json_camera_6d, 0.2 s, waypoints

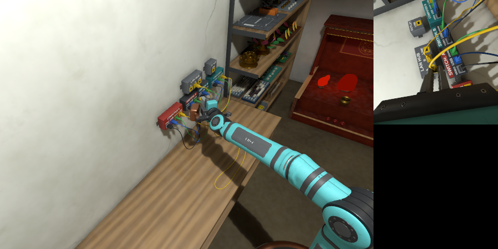R 84 -125 1152, -31 -58 75, -1 79 61, 12. Camera 1037, -6 -73 -68
{"arm": {"position": [0.084, -0.125, 1.152], "rotation": [0.951, -0.182, 0.250, -0.008, 0.792, 0.610], "gripper": 0.012}}

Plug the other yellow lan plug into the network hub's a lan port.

{"arm": {"position": [0.065, -0.164, 1.172], "rotation": [0.959, -0.223, 0.174, 0.049, 0.736, 0.675], "gripper": 0.000}}
